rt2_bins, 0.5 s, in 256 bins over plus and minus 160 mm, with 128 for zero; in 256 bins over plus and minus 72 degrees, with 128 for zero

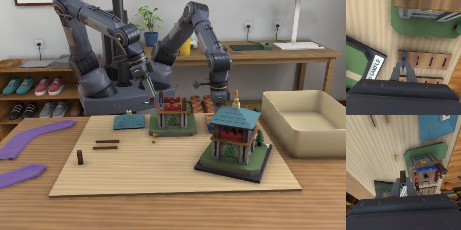R 548 -28 194, 16 30 -94, -88 47 0, 15. L 591 226 68, 0 0 -100, -93 36 0, 16. Base. Camera 1653 -374 588, -86 33 -38, 37 93 -2

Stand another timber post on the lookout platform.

0 83 215 145 128 127 139 255 128 128 123 127 128 129 218 128 128 128
